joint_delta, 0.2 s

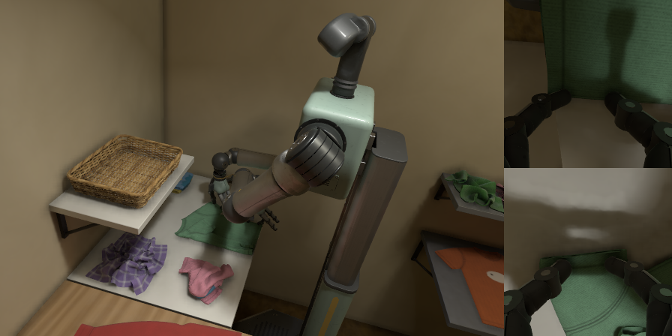R joints 9 5 6 76 -64 -85 -98, 469 -239 820, -4 1 -100, -90 42 4, 31, tips 0 -25 145, 23 101 131, 0 24 147, -23 103 129. L joints 34 -8 -86 68 -60 -50 -31, 275 -196 824, -2 -18 -98, 100 7 -3, 31, tips 0 25 145, 23 -102 129, 0 -24 146, -23 -102 129. Torso joints 933. Base. Camera 49 944 1833, 20 -82 -53, -94 -31 13

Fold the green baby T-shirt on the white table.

R500501497498502502500501t500500500i500502498m500500500r500500499 L500500499499501500499501t500500500i500500500m500500500 B500500500
